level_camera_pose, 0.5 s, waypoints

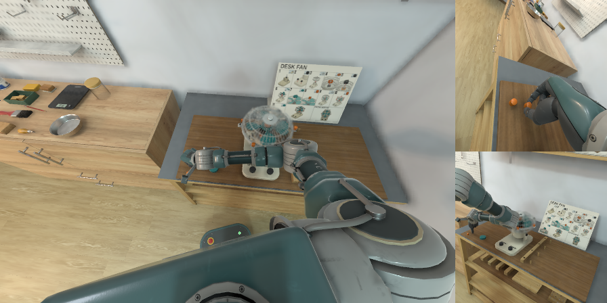R -181 692 311, -4 100 5, -80 -6 59, 2, tips 15 35 124, 16 60 125, 6 44 69, -10 40 61, -21 40 55. Base. Head -14 60. Camera 724, 0 87 49, 100 0 0
R455673328496600505420494559002t500500500i500500500m500500500r500500500l500500500 B500500500 E500500

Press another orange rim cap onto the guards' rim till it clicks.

R469657336498600505437495578000t501512496i502489496m500500495r500501497l500501497
